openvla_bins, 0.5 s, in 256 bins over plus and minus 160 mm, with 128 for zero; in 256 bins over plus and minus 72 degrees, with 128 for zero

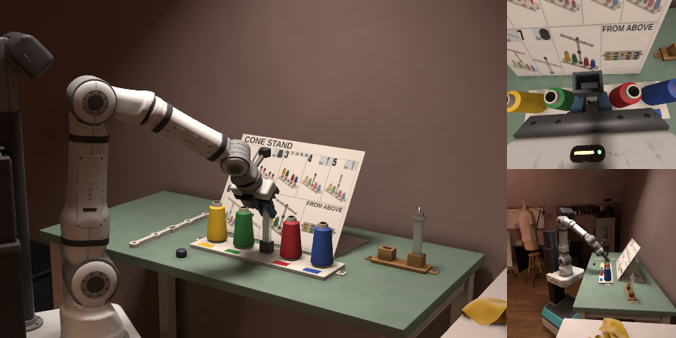R 37 113 1862, 36 63 69, 83 13 -55, 19. Base. Camera 655, 1 -97 -23

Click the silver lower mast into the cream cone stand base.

129 140 131 128 128 128 0 128 128 128
